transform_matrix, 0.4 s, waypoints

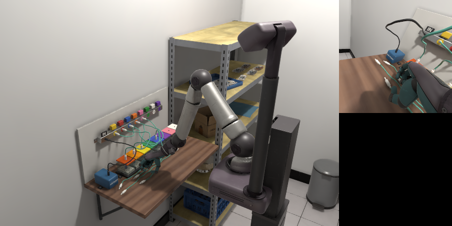R 511 115 914, 7 33 -94, 84 48 24, 11, tips 17 28 107, 18 66 108, 6 43 75, -10 40 66, -22 39 59. Base. Camera -328 1153 1854, 51 -76 -41, -83 -56 0
matrix: -0.534 0.842 0.073 0.511 0.809 0.485 0.332 0.115 0.244 0.237 -0.940 0.914; gripper: 0.011; thumb: 0.017 0.028 0.107; index: 0.018 0.066 0.108; middle: 0.006 0.043 0.075; ring: -0.010 0.040 0.066; little: -0.022 0.039 0.059
base: 0.000 0.000 0.000

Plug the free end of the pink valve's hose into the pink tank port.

matrix: -0.090 0.996 0.012 0.514 0.895 0.076 0.440 0.118 0.438 0.050 -0.898 0.894; ring: -0.010 0.040 0.067; little: -0.021 0.039 0.059
